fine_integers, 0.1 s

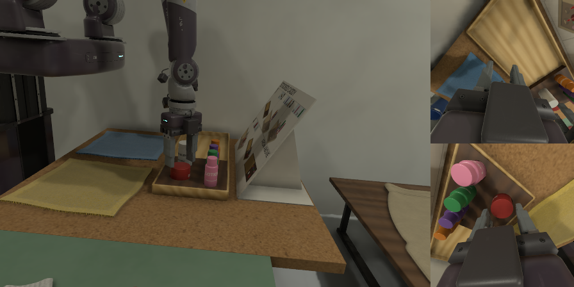R 368 -109 857, 1 0 -100, -69 -73 0, 58. L 337 222 916, 14 10 -98, 61 -79 1, 40. Base. Camera 471 -805 1134, -2 95 -31, 100 5 8
36820,-10873,85651,-29167,11624,-97,5799,33706,22199,91574,-29180,-9915,-2580,3999,0,0,0

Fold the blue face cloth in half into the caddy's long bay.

35532,-10368,88489,-29864,9691,-86,3999,32316,22429,90412,-28453,-12104,-2211,4000,7,3,0
